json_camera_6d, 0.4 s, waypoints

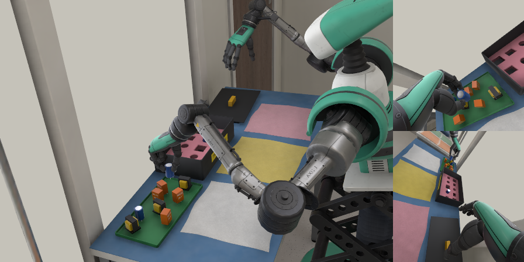R 179 -264 1720, 8 87 49, -74 38 -56, 96, tips 15 -12 123, 21 106 124, 4 106 125, -13 107 122, -28 104 102. L -82 103 1286, 8 87 49, 91 14 -39, 16, tips 14 -29 124, 24 -63 126, 6 -58 125, -10 -43 56, -22 -42 51. Base. Camera 849, -8 -87 -49
{"right": {"position": [0.179, -0.264, 1.720], "rotation": [0.673, 0.317, -0.668, -0.735, 0.384, -0.559], "gripper": 0.096, "thumb": [0.015, -0.012, 0.123], "index": [0.021, 0.106, 0.124], "middle": [0.004, 0.106, 0.125], "ring": [-0.013, 0.107, 0.122], "little": [-0.028, 0.104, 0.102]}, "left": {"position": [-0.082, 0.103, 1.286], "rotation": [0.402, -0.476, 0.782, 0.913, 0.138, -0.385], "gripper": 0.016, "thumb": [0.014, -0.029, 0.124], "index": [0.024, -0.063, 0.126], "middle": [0.006, -0.058, 0.125], "ring": [-0.010, -0.043, 0.056], "little": [-0.022, -0.042, 0.051]}, "base": [0.000, 0.000, 0.000]}

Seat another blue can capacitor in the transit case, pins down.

{"right": {"position": [0.179, -0.264, 1.720], "rotation": [0.673, 0.316, -0.669, -0.735, 0.383, -0.559], "gripper": 0.096, "thumb": [0.015, -0.012, 0.123], "index": [0.021, 0.106, 0.124], "middle": [0.004, 0.106, 0.125], "ring": [-0.013, 0.107, 0.122], "little": [-0.028, 0.104, 0.102]}, "left": {"position": [-0.038, 0.016, 1.415], "rotation": [0.394, -0.477, 0.785, 0.916, 0.133, -0.378], "gripper": 0.001, "thumb": [0.016, -0.043, 0.120], "index": [0.023, -0.055, 0.123], "middle": [0.006, -0.053, 0.123], "ring": [-0.010, -0.043, 0.056], "little": [-0.021, -0.041, 0.051]}, "base": [0.000, 0.000, 0.000]}
